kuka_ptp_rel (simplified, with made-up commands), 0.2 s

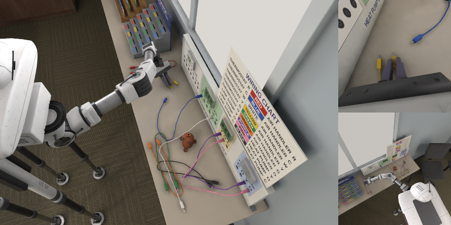R joints -22 97 -116 68 -100 105 143, 708 369 798, 39 -59 -71, -83 -55 0, 11. Torso joints 569. Base. Camera 609 -462 1850, 6 52 -85, 99 -12 0

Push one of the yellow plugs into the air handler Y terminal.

PTP_REL {A1 0.61, A2 0.99, A3 0.40, A4 1.00, A5 0.29, A6 0.41, A7 -0.28}
GRIP(0.0)
